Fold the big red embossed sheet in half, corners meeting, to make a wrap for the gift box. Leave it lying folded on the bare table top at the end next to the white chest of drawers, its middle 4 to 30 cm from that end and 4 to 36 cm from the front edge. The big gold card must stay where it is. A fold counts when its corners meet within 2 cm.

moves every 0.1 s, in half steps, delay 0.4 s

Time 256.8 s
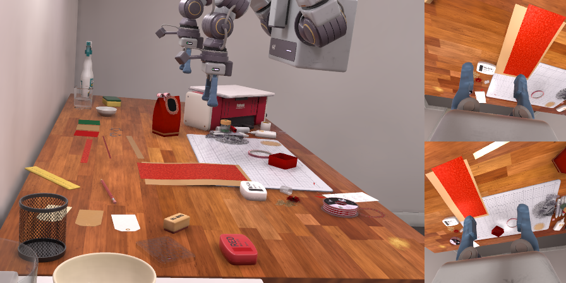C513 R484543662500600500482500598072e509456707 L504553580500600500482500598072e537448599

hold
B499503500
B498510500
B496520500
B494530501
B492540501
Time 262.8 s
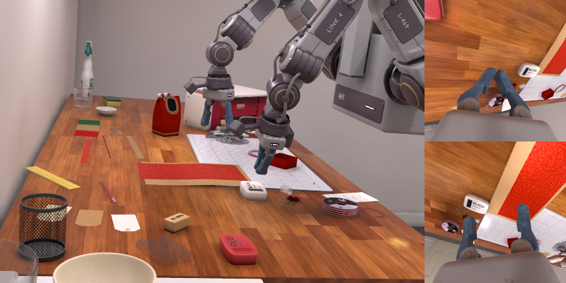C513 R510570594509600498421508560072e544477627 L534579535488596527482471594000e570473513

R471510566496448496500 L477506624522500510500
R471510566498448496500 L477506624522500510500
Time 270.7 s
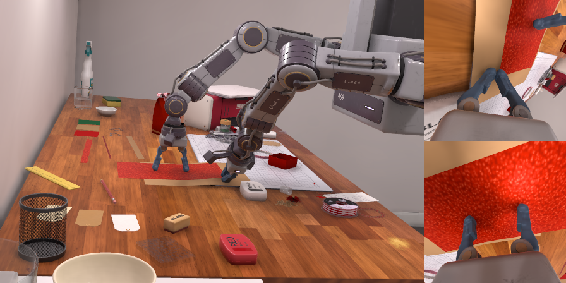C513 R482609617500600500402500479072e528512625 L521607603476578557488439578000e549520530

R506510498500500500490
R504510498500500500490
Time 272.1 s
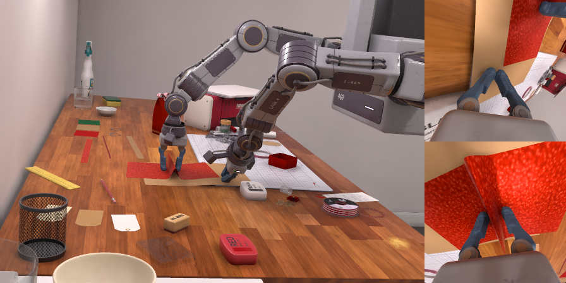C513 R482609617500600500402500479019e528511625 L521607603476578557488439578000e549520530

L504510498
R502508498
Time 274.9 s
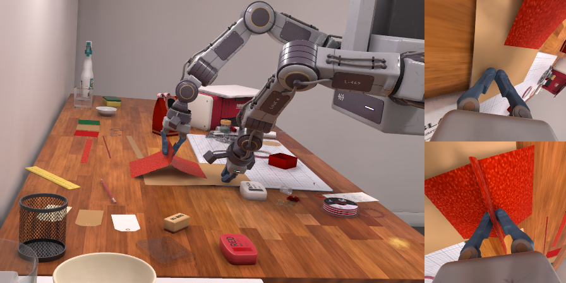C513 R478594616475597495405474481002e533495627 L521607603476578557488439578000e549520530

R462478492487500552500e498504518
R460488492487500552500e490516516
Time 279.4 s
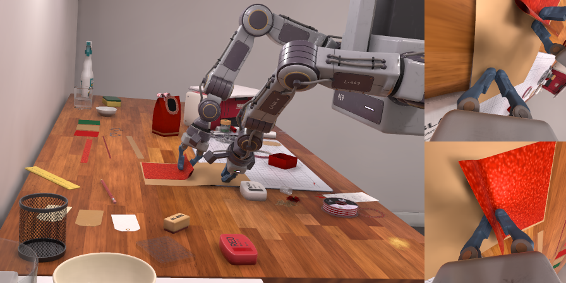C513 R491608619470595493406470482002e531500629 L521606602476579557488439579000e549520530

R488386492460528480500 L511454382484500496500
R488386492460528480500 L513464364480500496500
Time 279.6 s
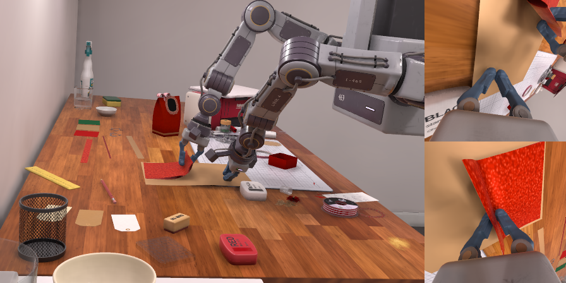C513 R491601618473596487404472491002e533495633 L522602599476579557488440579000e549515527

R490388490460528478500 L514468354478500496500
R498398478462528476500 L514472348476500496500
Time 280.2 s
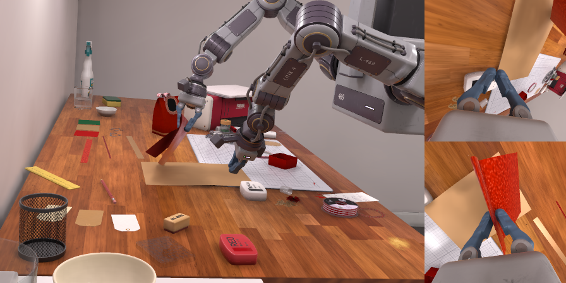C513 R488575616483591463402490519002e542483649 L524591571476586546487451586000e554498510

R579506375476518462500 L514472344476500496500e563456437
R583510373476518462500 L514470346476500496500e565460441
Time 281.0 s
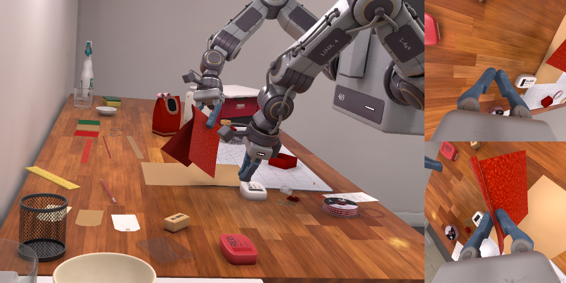C513 R507571584503580441413532539002e540486649 L527582523479595523485474595000e572483489

R583508373476518462500 L514470346476498496500
R583508373476518462500 L514470346476498496500
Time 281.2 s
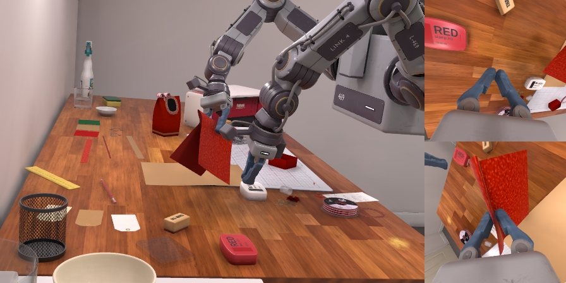C513 R513571574508576436419543540002e538489646 L528580511480597516484480597000e576481486

R583508373476518464500 L514472352476498496500
R581508373476520464500 L511478390482500498500
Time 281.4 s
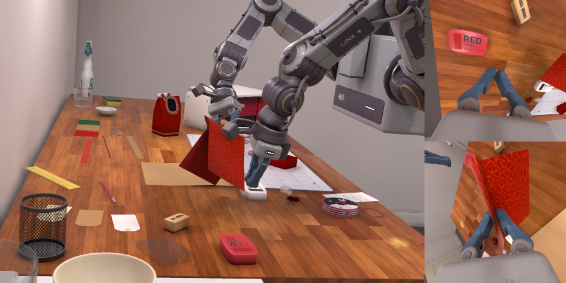C513 R520572564512571431426553541002e535492643 L529578499481598511484486598000e580479484

R581508373476520462500 L507486434
R581508373476520462500
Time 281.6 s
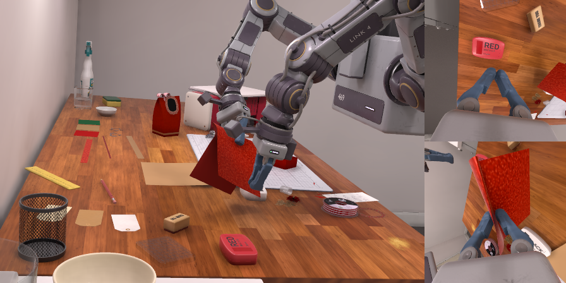C513 R526573554516565426434563541002e533496639 L530575488482598505484492598000e583478483

R581508373476520462500
R581508373476520462500
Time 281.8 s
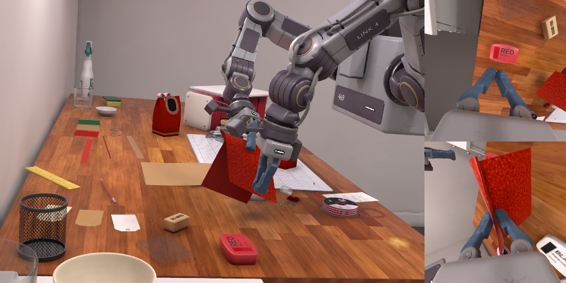C513 R532574544518559421442571540002e530501633 L531573477483598499484498599000e585478483

R581506373476520462500
R581508373476520462500
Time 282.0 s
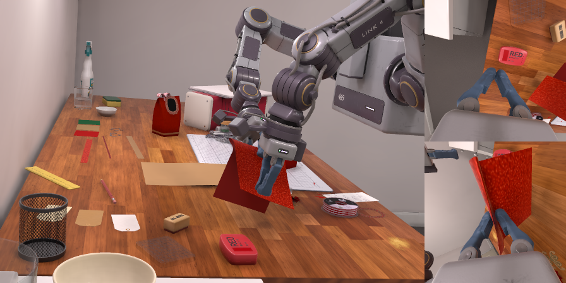C513 R539574534520552417452579538002e529507627 L531573474483598497484500599000e586477482

R579508375476520464500e533606412
R575510383478520466500
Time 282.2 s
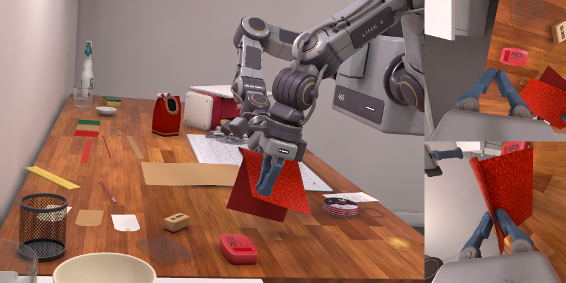C513 R545575524520545413462586536002e528513620 L531573474483598497484500599000e586477483

R569514401482518468500
R549528451492514476500
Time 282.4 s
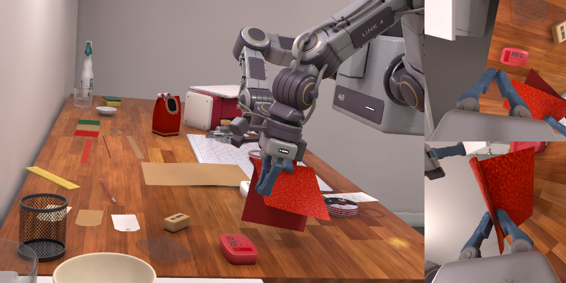C513 R551576514520538410473591532002e530521613 L531573474483598497484500599000e586477483

R526544504504510486500
R503556550516506496500
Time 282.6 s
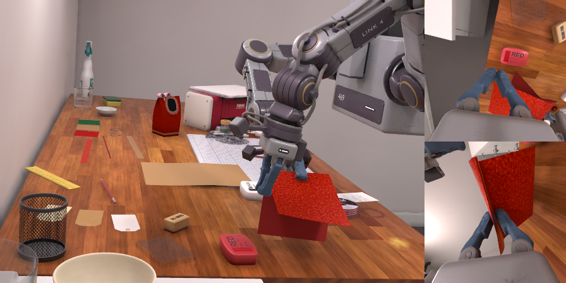C513 R557576504519530407484595527002e532529606 L531573474483598497484500599000e586477483

R491566576526502502500
R487566580536500504500
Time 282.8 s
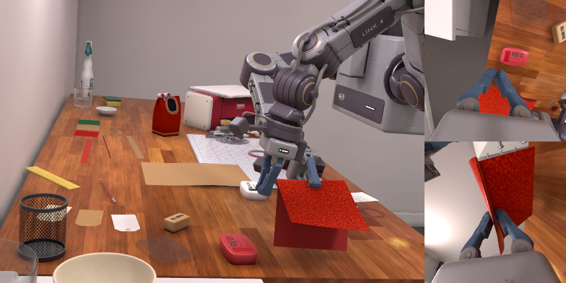C513 R562578498517525405493597524002e536535601 L531573474483598497484501599000e585477483

R487566576544500506500
R487562572550500509500
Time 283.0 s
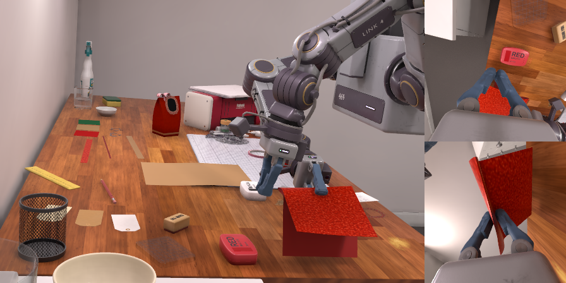C513 R563582501515527405495596527002e536537603 L531573474483598497484500599000e586477482

R487562568552500511500
R487558562554500511500
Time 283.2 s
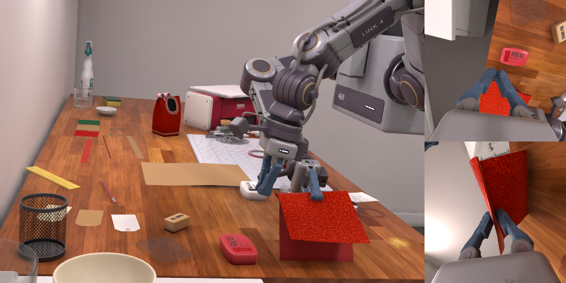C513 R562587507515535408495594535002e534536606 L531573474483598497484500599000e586477482

R489554554554500511500
R490550546554500509500
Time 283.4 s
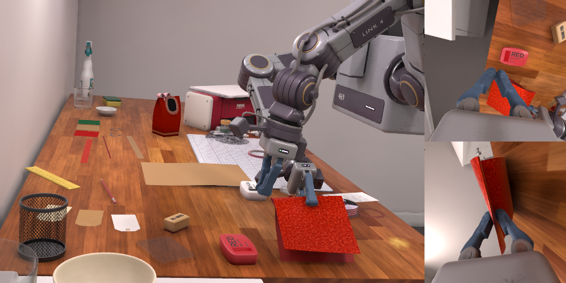C513 R561592513514546413493589546002e533532607 L531573474483598497484500599000e586477482

R492548542556500509500
R492548540556500509500
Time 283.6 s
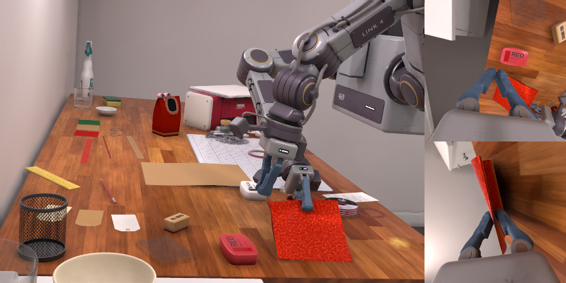C513 R560596518513558420491581557002e532528607 L531573474483598497484500599000e586477482

R492544538552500511500e524484454
R494532528538500508500e518496468
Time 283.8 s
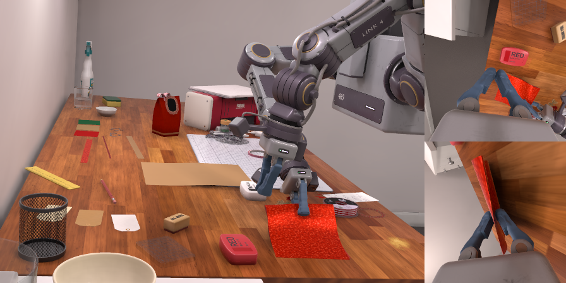C513 R560600521512569429489572568002e533525605 L531573474483598497484500599000e586477482

Re510504484
hold
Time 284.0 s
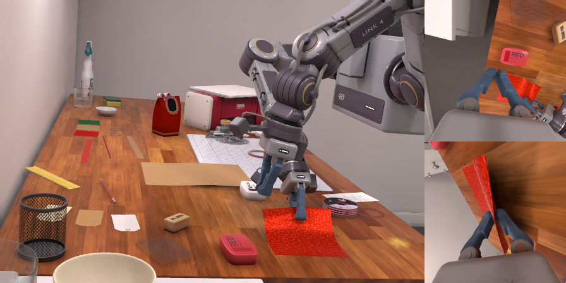C513 R559604524511579439488562578002e534522601 L531573474483598497484500599000e585477483

hold
R500500500502500500500
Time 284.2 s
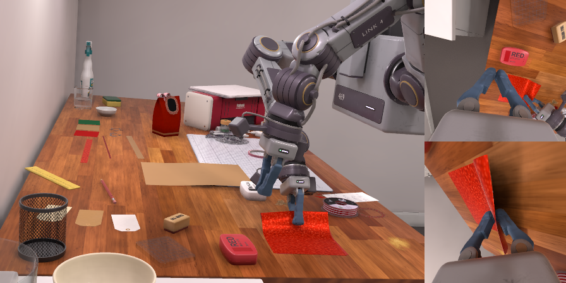C513 R558607527509586449486551585002e536522598 L531573474483598497484500599000e586477483

hold
hold
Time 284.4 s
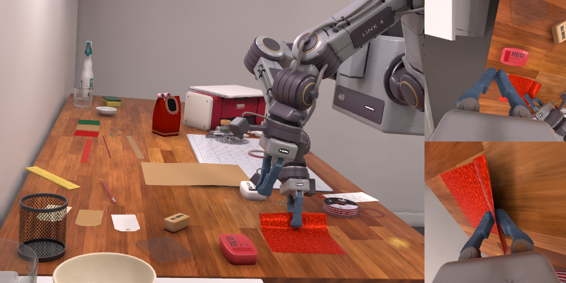C513 R558608528508588453486548587002e536522597 L531573474483598497484500599000e586477483

R500500500500500500526
hold
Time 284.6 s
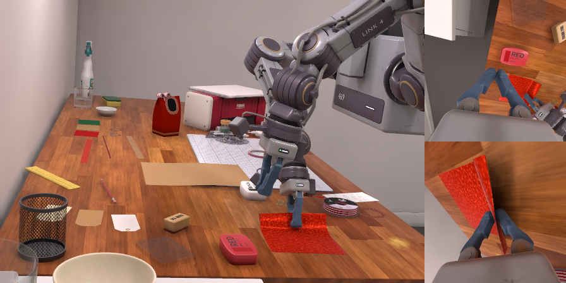C513 R558608528508588453486547587002e536522597 L531573474483598497484500599000e586477483

R500498500
R500496500
R500496506
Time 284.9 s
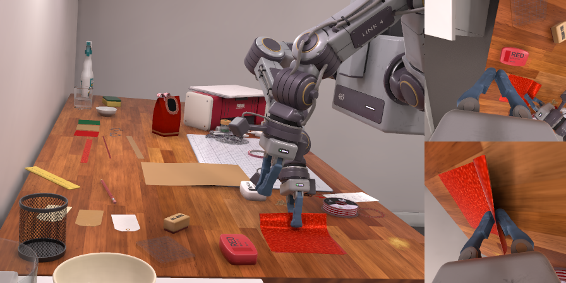C513 R558608528508588453486547587004e536522597 L531573474483598497484500599000e586477483

R498496514 L500502504
R498490520
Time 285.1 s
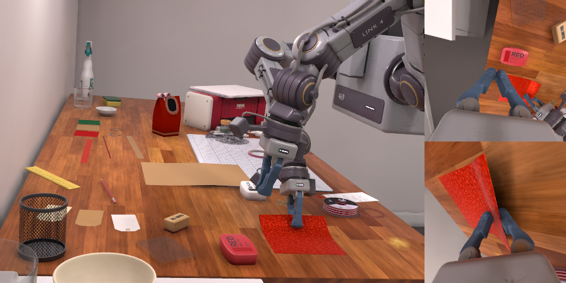C513 R558608527508588453486548587014e536522597 L531573473483598497484500599000e586477483

R496478522
R496464524
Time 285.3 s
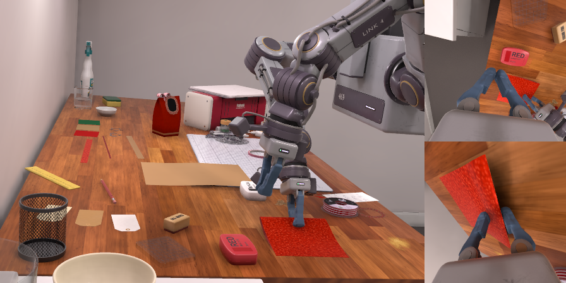C513 R558607527508588452486548586026e536521597 L531572473483598497484501599000e586477482

R494452530
R494440542
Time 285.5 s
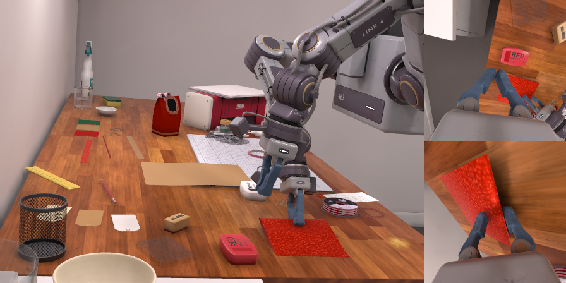C513 R558606529508588453486547587028e536521598 L531573474483598497484500599000e586477482

R491432550
R489420560
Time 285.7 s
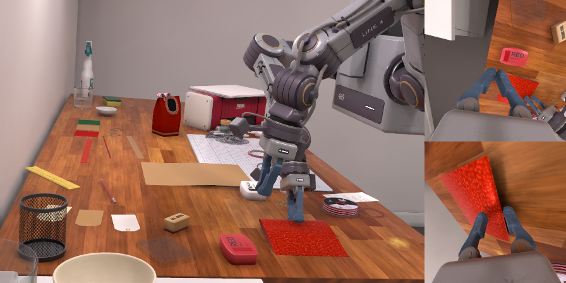C513 R558604530508588453486547587028e535519600 L531573474483598497484500599000e585477483

R487412570
R487406576
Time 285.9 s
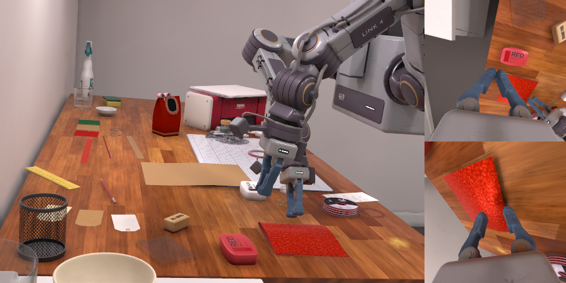C513 R558600533508588453486548587028e534515603 L531573474483598497484500599000e586477482

R487410576502500500500
R491432556
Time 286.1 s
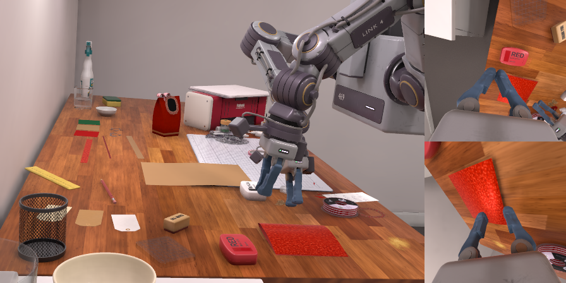C513 R557594537508588453486548587028e533510607 L531573474483598497484500599000e586477482

hold
hold
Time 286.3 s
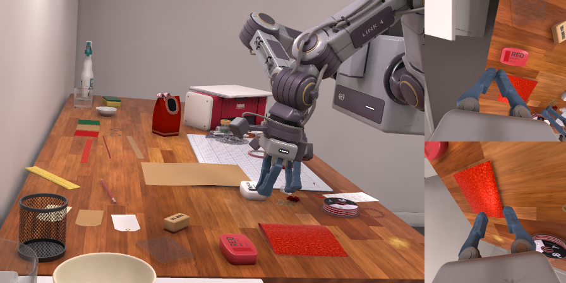C513 R556587543507588453486548587028e532504614 L531573474483598497484500599000e586477482

hold
hold
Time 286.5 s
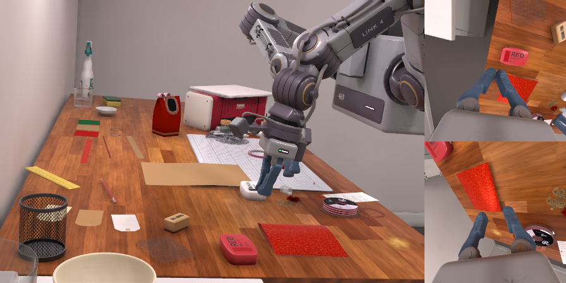C513 R555580549507588453486547587028e532498620 L531573474483598497484500599000e586477482

hold
hold
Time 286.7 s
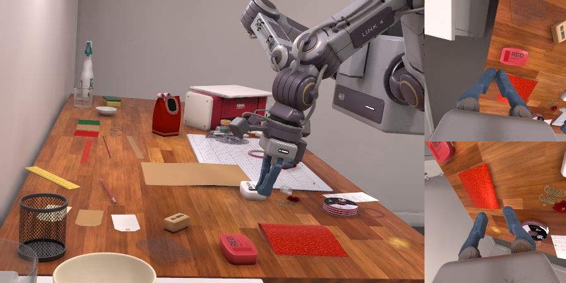C513 R555578550507588453486547587028e532497622 L531573474483598497484500599000e586477482

hold
R498498500
hold
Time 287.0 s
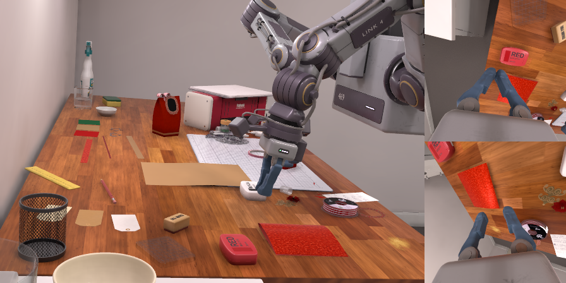C513 R555578550508588454486547587028e532497622 L531573474483598497484500599000e586477482

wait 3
L500500500500500500528
hold
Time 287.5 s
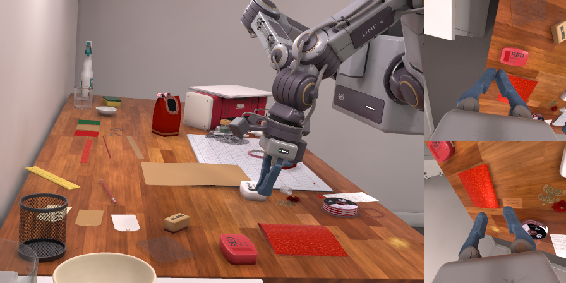C513 R554578550507588454486547587028e532497622 L531573474483598497484500599000e586477482

hold
hold
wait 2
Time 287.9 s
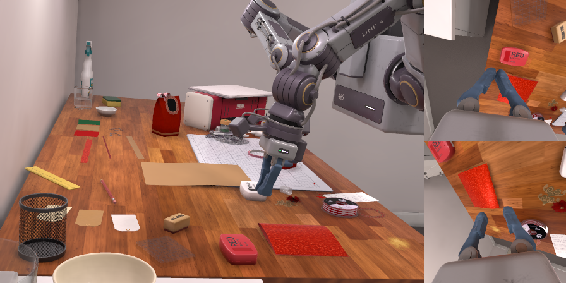C513 R554578550507588454486547587028e532497622 L531573474483598497484500599000e586477482

hold
hold
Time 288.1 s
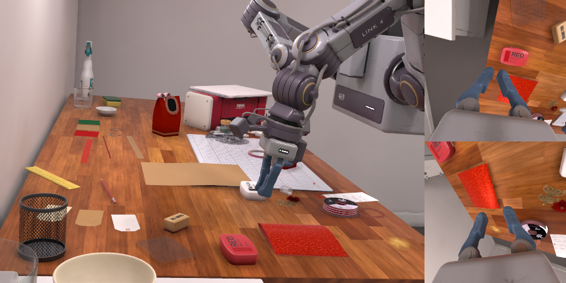C513 R554578550507588454486547587028e532497622 L531573474483598497484500599014e586477482

hold
hold
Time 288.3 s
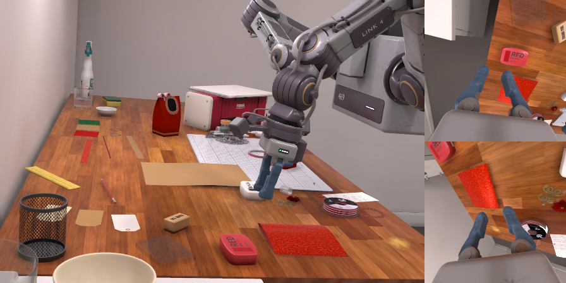C513 R554578550507588454486547587028e532497622 L531573474483598497484500599028e586477482

hold
hold
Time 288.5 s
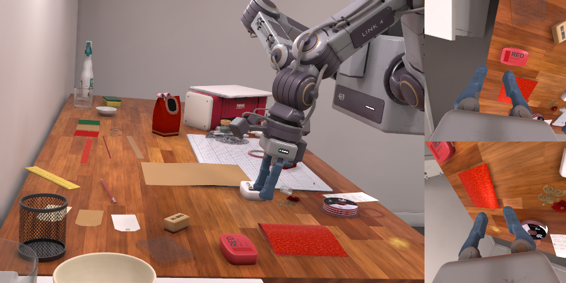C513 R554578550507588454486547587028e532497622 L531573474483598497484500599028e586477482

hold
hold
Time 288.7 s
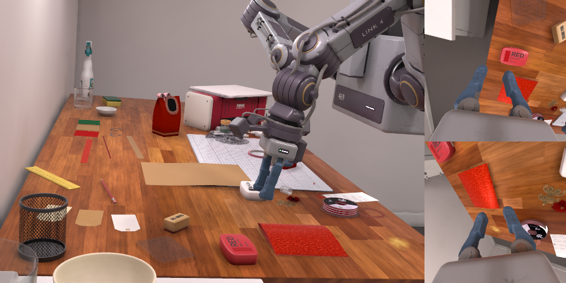C513 R554578550507588454486547587028e532497622 L531573474483598497484500599028e586477482

hold
hold
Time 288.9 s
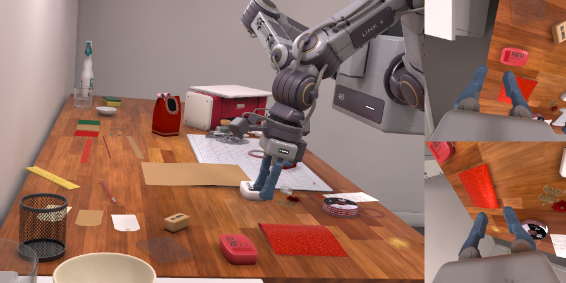C513 R554578550507588454486547587028e532497622 L531573474483598497484500599028e586477482

hold
hold
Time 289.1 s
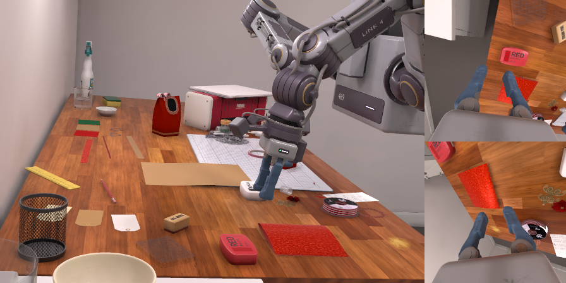C513 R554578550507588454486547587028e532497622 L531573474483598497484500599028e586477482

done
